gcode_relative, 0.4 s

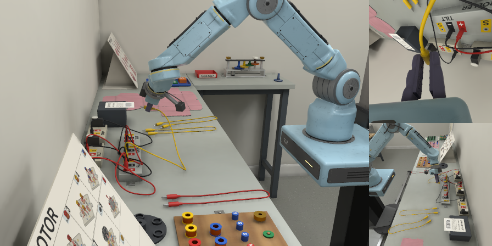R 657 -76 152, 20 -61 -76, 30 78 -55, 11. Base. Camera 711 1104 511, -14 -93 -33, -99 14 2

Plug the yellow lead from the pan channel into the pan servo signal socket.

G91 G1 X28.7 Y53.7 Z19.2 A-1.3 B20.0 C38.5 S0.0
